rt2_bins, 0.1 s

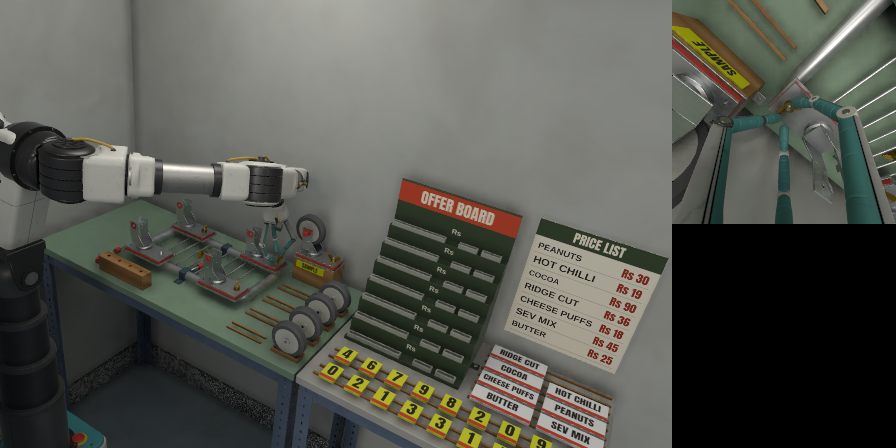R 680 -298 69, 23 1 -97, -24 97 -5, 25, tips 0 -11 198, 33 0 200, -11 6 198. Base. Camera -636 -1120 981, 81 39 -45, 49 -86 13

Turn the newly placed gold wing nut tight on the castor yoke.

0 128 128 128 128 128 128 240 128 128 128 129 129 128 128 128 128 128 128 128
